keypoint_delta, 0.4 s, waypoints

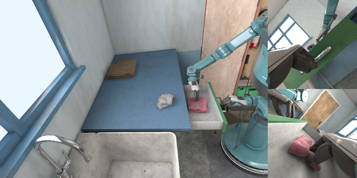R 323 857 884, -5 92 -39, -12 -39 -91, 4, tips 15 32 125, 22 50 126, 4 52 127. L 473 862 793, -71 70 9, 70 71 -10, 0, tips 16 -41 123, 21 -50 125, 7 -46 123. Base. Camera 1634, -11 61 79, 99 17 0

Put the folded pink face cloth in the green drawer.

R501502503499498495500502503t501505498i499508501m500510498 L503499498501500501501500501t505465480i498523488m498506496 B501500500
